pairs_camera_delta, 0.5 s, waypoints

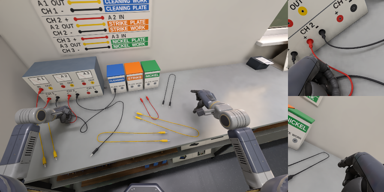R 276 27 635, -15 26 95, 0 -96 27, 72, tips 15 -12 123, 16 105 124, 6 44 74, -10 40 66, -21 39 60. L -430 137 667, 5 68 73, 22 70 -68, 0, tips 18 -40 107, 19 -52 109, 7 -43 74, -10 -40 66, -22 -39 60. Base. Head 0 46. Camera 583, 0 -70 -72

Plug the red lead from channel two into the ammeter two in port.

R: position x=+0 y=+0 z=+0 grip=-1 thumb thumb_x=+0 thumb_y=+0 thumb_z=+0 index index_x=+0 index_y=+0 index_z=+0 middle middle_x=+0 middle_y=+0 middle_z=+1 ring ring_x=+0 ring_y=+0 ring_z=+1 little little_x=+0 little_y=+0 little_z=+0 | L: position x=+1 y=+6 z=+7 rotation rx=-0.1 ry=+0.0 rz=+0.7 grip=+1 thumb thumb_x=+1 thumb_y=-5 thumb_z=-4 index index_x=+2 index_y=+7 index_z=-5 middle middle_x=+0 middle_y=+0 middle_z=-6 ring ring_x=+0 ring_y=+0 ring_z=-6 little little_x=+1 little_y=-1 little_z=-5 | head pan=+0.0 tilt=+0.1
